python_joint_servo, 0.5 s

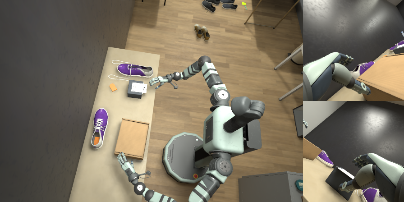R joints 89 73 24 91 -71 -12 -79, 493 -350 994, 66 52 -53, 56 12 82, 70, tips 12 -2 105, 18 80 105, 3 81 105, -10 81 102. L joints 95 59 51 85 -28 -24 -63, 600 214 1056, 27 -71 -65, -70 32 -64, 81, tips 13 11 103, 17 -87 105, 3 -89 105, -11 -90 102. Torso joints 804. Base. Camera 539 381 2364, -3 -40 -91, -99 -13 9
right.servo_j([1.545, 1.266, 0.419, 1.592, -1.241, -0.205, -1.371])
right.gripper.move(0.070)
right.move_thumb(0.012, -0.002, 0.105)
right.move_index(0.018, 0.080, 0.105)
right.move_middle(0.003, 0.081, 0.105)
right.move_ring(-0.010, 0.081, 0.102)
left.servo_j([1.659, 1.029, 0.896, 1.477, -0.486, -0.416, -1.101])
left.gripper.move(0.081)
left.move_thumb(0.013, 0.011, 0.103)
left.move_index(0.017, -0.087, 0.105)
left.move_middle(0.003, -0.089, 0.105)
left.move_ring(-0.011, -0.090, 0.102)
torso.move(0.804)
base.move(0.000, 0.000, 0.000)

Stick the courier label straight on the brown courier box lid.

right.servo_j([1.479, 1.195, 0.465, 1.512, -1.264, -0.162, -1.325])
right.gripper.move(0.051)
right.move_thumb(0.012, 0.008, 0.105)
right.move_index(0.018, 0.068, 0.105)
right.move_middle(0.003, 0.070, 0.105)
right.move_ring(-0.010, 0.070, 0.102)
left.servo_j([1.658, 1.028, 0.896, 1.476, -0.487, -0.417, -1.101])
left.move_index(0.018, -0.089, 0.104)
left.move_ring(-0.010, -0.090, 0.102)
